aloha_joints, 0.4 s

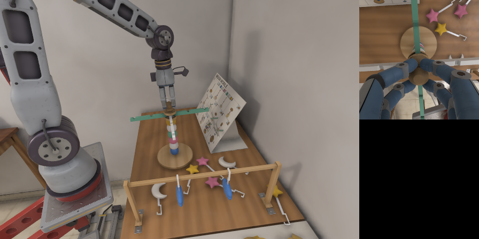R joints -7 5 121 -1 53 120, 695 47 1047, 2 -1 -100, -37 -93 1, 3, tips 19 -10 145, 18 9 145, -18 12 146, -18 -13 146. Torso joints 387. Base. Camera 457 -575 1382, 35 77 -53, 89 -45 -8
[-0.125, 0.085, 2.113, -0.021, 0.930, 2.090, 0.02, 0.019, -0.010, 0.145, 0.018, 0.009, 0.145, -0.018, 0.012, 0.146, -0.018, -0.013, 0.146, 0.387, 0.000, 0.000, 0.000]

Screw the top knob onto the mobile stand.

[-0.126, 0.088, 2.111, -0.022, 0.939, 2.925, 0.08, 0.018, -0.016, 0.146, 0.018, 0.015, 0.146, -0.018, 0.016, 0.146, -0.018, -0.016, 0.146, 0.387, 0.000, 0.000, 0.000]
